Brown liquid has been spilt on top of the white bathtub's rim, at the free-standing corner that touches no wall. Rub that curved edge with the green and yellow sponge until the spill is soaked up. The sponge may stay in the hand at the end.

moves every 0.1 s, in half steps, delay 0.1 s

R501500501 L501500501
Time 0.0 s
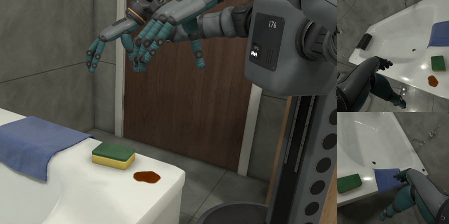C521 R465554474500600500404500471096t515488623i521606624m504606625r487607622l472604602e502537540 L501532403500600500596500529096t515512623i521394624m504394625r487393622l472396602e561505358

R504506490500504500500
R506516470500512500500
R509530449500522500500e477498454
R513544433500528500500e472484442
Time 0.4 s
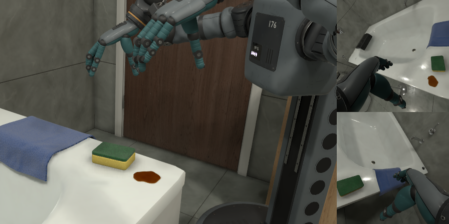C521 R466558468500600500402500480096t515488623i521606624m504606625r487607622l472604602e499537534 L501532404500600500596500529096t515512623i521394624m504394625r487393622l472396602e561505358

R514550426500532500500e472482430
R514554426499532501500e476484420
R513558430499532501500e480480419
R512560434500532500500e487484414
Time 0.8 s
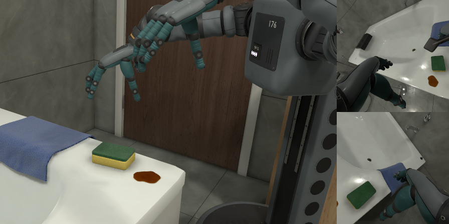C521 R469570451500600500400500505096t515488623i521606624m504606625r487607622l472604602e494533517 L501532403500600500596500529096t515512623i521394624m504394625r487393622l472396602e561505358

R512562443500532500500e494490418
R511566453499530501500e500494429 L501498501
R506558470499524501500e504500446
R504546484500518500500e504500463
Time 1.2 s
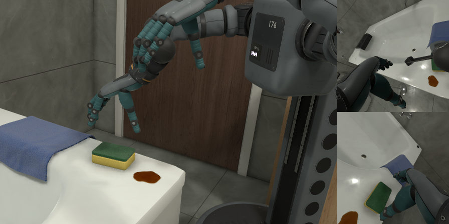C521 R470584440500600501404500527096t515488623i521606624m504606625r487607622l472604602e493531501 L501532403500600500596500529096t515512623i521394624m504394625r487393622l472396602e561505358

R503530494499510499500e502498480
R501510499497504500500
R501500501
hold
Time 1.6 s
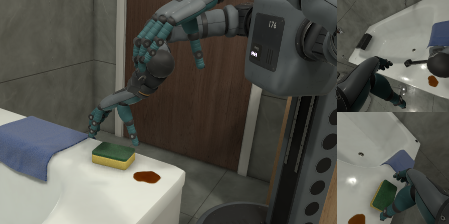C521 R470588439500600500405500532096t515488623i521606624m504606625r487607622l472604602e493531498 L501532403500600500596500529096t515512623i521394624m504394625r487393622l472396602e561505358

hold
hold
hold
R502498504
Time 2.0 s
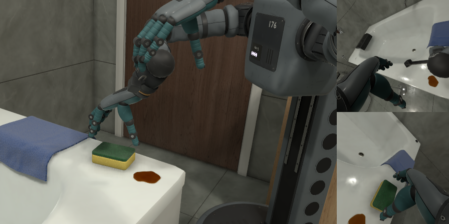C521 R471588439500600500405500531096t515488623i521606624m504606625r487607622l472604602e493531499 L501532403500600500596500529096t515512623i521394624m504394625r487393622l472396602e561505358

hold
hold
R501504501
R499530501
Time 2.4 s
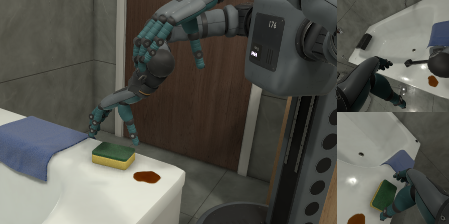C521 R471589440500600500405500531096t515488623i521606624m504606625r487607622l472604602e493531499 L501532403500600500596500529096t515512623i521394624m504394625r487393622l472396602e561505358

R499556501
R500554503501500501500
R501536501t500502501i500498501m500497500r500497500l500498501
R501518501t500508501i500492501m500492500r500492500l500494503
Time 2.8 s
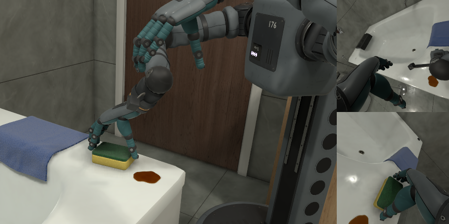C521 R470599440500600501405500531096t515488623i521605624m504606625r487606622l472604603e495536497 L501532403500600500596500529096t515512623i521394624m504394625r487393622l472396602e561505358

Rt500511501i500489501m500488500r500488500l500492504
Rt500507500m500489500r500489500
R501500501t500506500i500495500m500495500r500495500l501495502
Rt500504501i500499500m500499500r500495500l501495502
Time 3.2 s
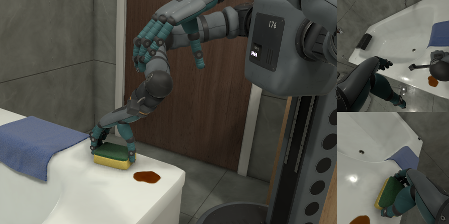C521 R470600440500600501405499531084t516496624i521596625m504595625r488595622l472596607e495537497 L501532403500600500596500529096t515512623i521394624m504394625r487393622l472396602e561505358

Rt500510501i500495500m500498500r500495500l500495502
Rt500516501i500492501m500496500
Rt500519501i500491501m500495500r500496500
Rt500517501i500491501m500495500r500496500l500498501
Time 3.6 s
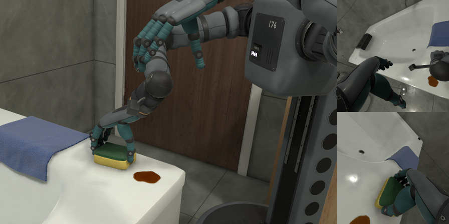C521 R470600440500600501405500531075t516503625i521592626m504593625r487592621l472591608e495537497 L501532403500600500596500529096t515512623i521394624m504394625r487393622l472396602e561505358

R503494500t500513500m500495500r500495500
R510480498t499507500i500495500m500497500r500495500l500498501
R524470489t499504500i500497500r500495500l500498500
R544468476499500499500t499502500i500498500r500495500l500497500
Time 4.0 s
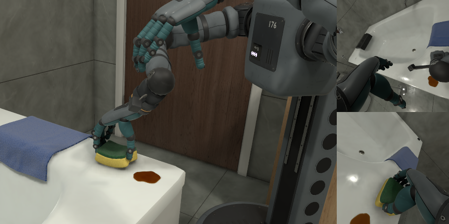C521 R473597438500600501405500531069t516506625i521589626m504591625r487589621l472588609e495535496 L501532403500600500596500529096t515512623i521394624m504394625r487393622l472396602e561505358

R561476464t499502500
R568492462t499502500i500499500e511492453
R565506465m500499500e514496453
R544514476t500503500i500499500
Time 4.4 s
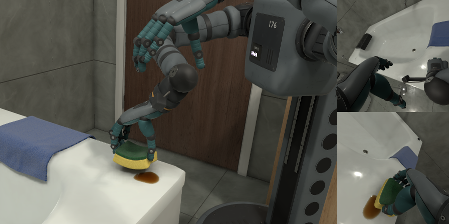C521 R487594430500600500405500531074t515502624i521590626m504590625r487587621l472586609e497534487 L501532403500600500596500529096t515512623i521394624m504394625r487393622l472396602e561505358

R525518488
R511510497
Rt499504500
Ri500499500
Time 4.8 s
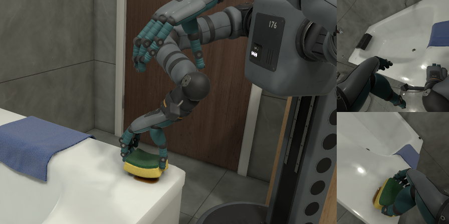C521 R490597428500600500405500531076t516500624i521591625m504590625r487587621l472586609e498536484 L501532403500600500596500529096t515512623i521394624m504394625r487393622l472396602e561505358

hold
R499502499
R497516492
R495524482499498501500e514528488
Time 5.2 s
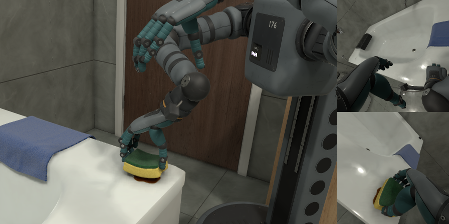C521 R489598427500600500405500531077t515499624i521591625m504591625r487587621l472586609e499536483 L501532403500600500596500529096t515512623i521394624m504394625r487393622l472396602e561505358

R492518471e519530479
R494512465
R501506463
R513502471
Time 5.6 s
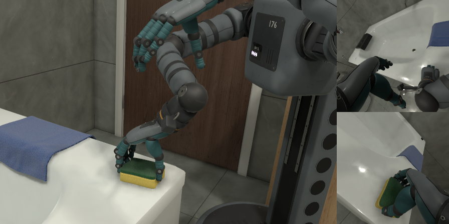C521 R488601419500600500405500531077t515499624i521592625m504591625r487587621l472586609e503540477 L501532403500600500596500529096t515512623i521394624m504394625r487393622l472396602e561505358

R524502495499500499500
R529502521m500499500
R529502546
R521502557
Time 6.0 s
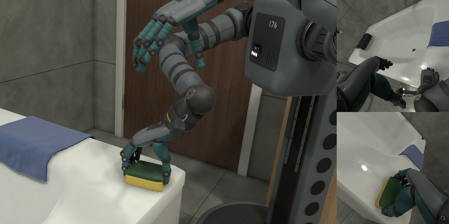C521 R493601422500600499405500531077t516499624i521592625m504591625r487587621l472586609e502541479 L501532403500600500596500529096t515512623i521394624m504394625r487393622l472396602e561505358

R506502552e480494539
R492502539e483482525
R478500512
R473500486
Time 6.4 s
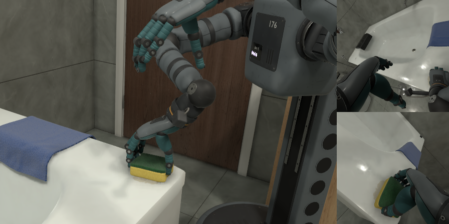C521 R492601429500600499405501531077t516499624i521592625m504591625r487587621l472586609e499538485 L501532403500600500596500529096t515512623i521394624m504394625r487393622l472396602e561505358

R474500460e517514472
R484500450e524516459
R501502455e524508459
R513500468
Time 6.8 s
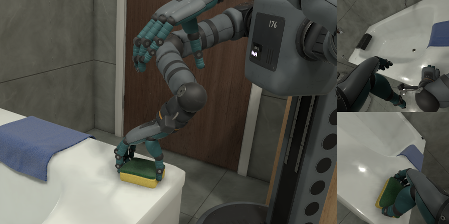C521 R488601419501600500405501531077t515499624i521592625m504591625r487587621l472586609e503540477 L501532403500600500596500529096t515512623i521394624m504394625r487393622l472396602e561505358

R524500495
R529500521
R527502544
R519502556
